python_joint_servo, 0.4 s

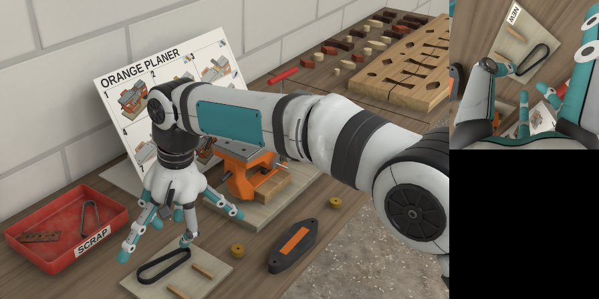R joints 7 39 65 3 73 12, 725 -69 99, 5 4 -100, 94 -33 4, 51, tips 0 -34 146, 113 -37 129, 19 26 146, -19 27 147, -113 -37 129. Torso joints 493. Base. Camera 237 390 698, 53 -65 -54, -78 -63 0
arm.servo_j([0.122, 0.682, 1.129, 0.048, 1.283, 0.201])
arm.gripper.move(0.051)
arm.move_thumb(0.000, -0.034, 0.146)
arm.move_index(0.113, -0.037, 0.129)
arm.move_middle(0.019, 0.026, 0.146)
arm.move_ring(-0.019, 0.027, 0.147)
arm.move_little(-0.113, -0.037, 0.129)
torso.move(0.493)
base.move(0.000, 0.000, 0.000)

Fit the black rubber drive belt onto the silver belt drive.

arm.servo_j([0.071, 0.815, 1.001, -0.002, 1.326, 0.121])
arm.gripper.move(0.050)
arm.move_thumb(0.000, -0.033, 0.146)
arm.move_index(0.112, -0.037, 0.129)
arm.move_middle(0.020, 0.027, 0.147)
